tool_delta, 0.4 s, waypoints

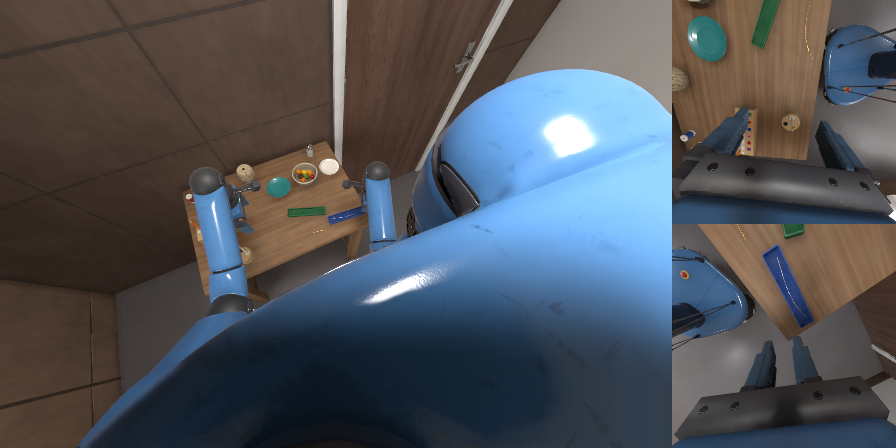R 117 793 439, -4 100 5, -1 -5 100, 26. L -303 680 334, 4 100 8, 31 6 -95, 94. Camera 1734, 0 91 41, 100 0 0

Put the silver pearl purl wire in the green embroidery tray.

R560524618506496465482 L500500500
